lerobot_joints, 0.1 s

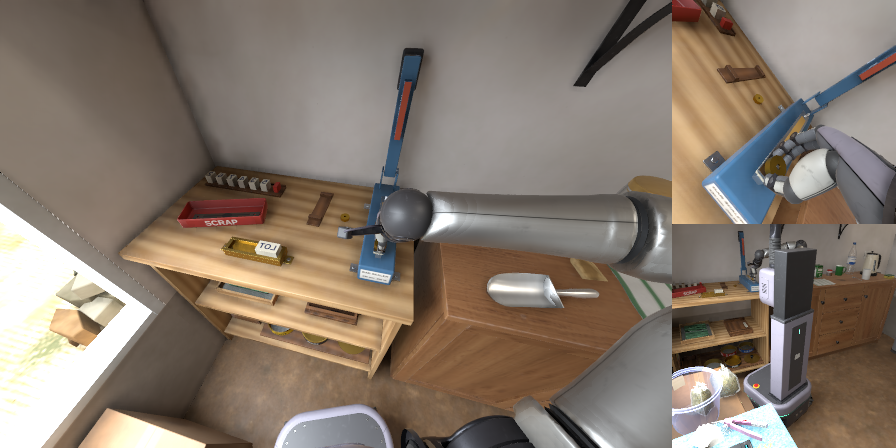R joints 151 53 45 132 -97 -72 89, 431 -147 897, -1 0 -100, 96 -28 -1, 20, tips 12 24 104, 20 56 105, 5 56 104, -8 35 47. Torso joints 608. Base. Head -7 46. Camera 130 -11 1282, 69 -8 -72, -12 -99 0
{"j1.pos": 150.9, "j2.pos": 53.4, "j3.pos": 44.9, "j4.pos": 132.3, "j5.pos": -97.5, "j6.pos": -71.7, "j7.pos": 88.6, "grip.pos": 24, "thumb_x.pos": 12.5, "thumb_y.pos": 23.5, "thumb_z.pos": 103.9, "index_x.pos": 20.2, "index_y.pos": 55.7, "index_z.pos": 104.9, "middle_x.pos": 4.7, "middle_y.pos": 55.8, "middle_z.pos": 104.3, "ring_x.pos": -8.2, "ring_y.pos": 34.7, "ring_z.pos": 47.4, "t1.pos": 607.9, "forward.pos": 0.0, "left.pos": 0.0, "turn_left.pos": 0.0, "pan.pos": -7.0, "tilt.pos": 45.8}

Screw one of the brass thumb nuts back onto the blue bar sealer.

{"j1.pos": 147.3, "j2.pos": 37.1, "j3.pos": 46.5, "j4.pos": 123.9, "j5.pos": -85.8, "j6.pos": -86.3, "j7.pos": 123.5, "grip.pos": 6, "thumb_x.pos": 15.5, "thumb_y.pos": 44.5, "thumb_z.pos": 96.4, "index_x.pos": 18.2, "index_y.pos": 44.3, "index_z.pos": 101.4, "middle_x.pos": 4.4, "middle_y.pos": 45.8, "middle_z.pos": 100.9, "ring_x.pos": -8.1, "ring_y.pos": 34.8, "ring_z.pos": 47.1, "t1.pos": 607.9, "forward.pos": -0.1, "left.pos": -0.1, "turn_left.pos": 0.0, "pan.pos": -7.1, "tilt.pos": 45.8}
